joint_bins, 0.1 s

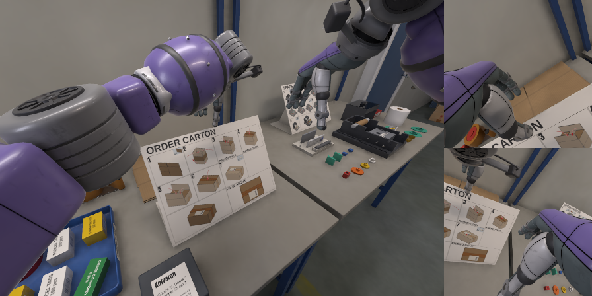R joints 115 57 -51 110 -106 103 -135, 502 -245 375, 0 0 -100, 100 0 0, 96, tips 15 -12 123, 21 106 124, 4 106 125, -13 107 122. L joints 123 -9 -79 42 45 -89 72, 687 -50 301, 13 5 -99, -90 -41 -14, 56, tips 15 -12 124, 21 -82 125, 4 -82 125, -12 -83 122. Torso joints 433. Base. Head -9 33. Camera 174 -13 517, 83 -13 -54, -15 -99 0

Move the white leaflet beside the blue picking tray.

128 128 128 128 128 128 128 255 128 128 128 128 128 128 128 128 128 128 128 128 125 130 127 134 126 127 132 149 128 128 128 128 128 128 128 128 128 128 128 128 128 128 128 128 128 128
